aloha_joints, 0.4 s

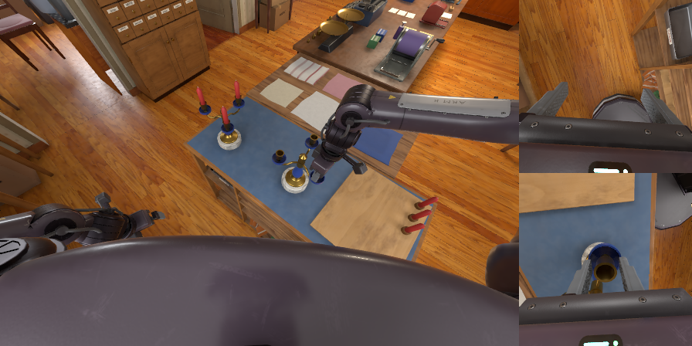R joints 95 41 -113 106 -70 -1 103, 442 -172 976, 0 0 -100, -78 63 0, 40. L joints 45 108 -100 138 -26 -40 -47, 233 394 923, 25 18 -95, 57 -82 -1, 110. Torso joints 843. Base. Camera 120 7 1536, 48 4 -88, 8 -100 0
[0.789, 1.884, -1.752, 2.405, -0.446, -0.690, -0.813, 1.00, 1.662, 0.715, -1.969, 1.853, -1.228, -0.026, 1.796, 0.37, 0.843, 0.000, 0.000, 0.000]

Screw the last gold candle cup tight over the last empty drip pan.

[0.787, 1.879, -1.756, 2.401, -0.438, -0.692, -0.817, 1.00, 1.752, 0.676, -2.092, 1.863, -1.145, 0.018, 0.938, 0.37, 0.845, 0.000, 0.000, 0.000]
